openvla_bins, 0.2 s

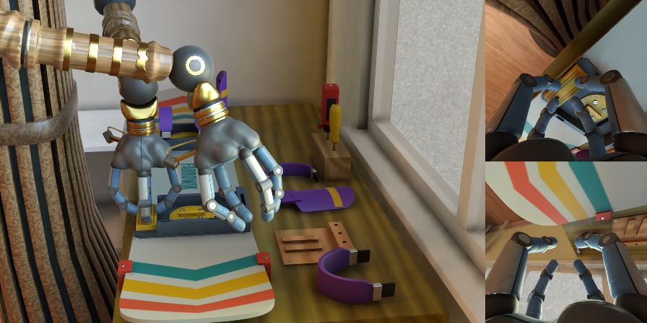R 23 93 1236, 41 91 11, 79 -41 46, 54, tips 0 -37 178, 38 0 178, 0 36 178, -37 0 178. L -211 103 1507, 1 92 39, -10 -38 92, 51, tips 0 36 177, 27 0 174, 0 -35 176, -26 0 174. Base. Camera 743, -1 -92 -38

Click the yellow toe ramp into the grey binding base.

128 128 128 128 128 128 73 128 128 128 128 128 128 128 128 128 128 128 128 128 119 124 128 128 128 64 128 128 128 129 128 128 128 127 128 127 128 128 128 128 128
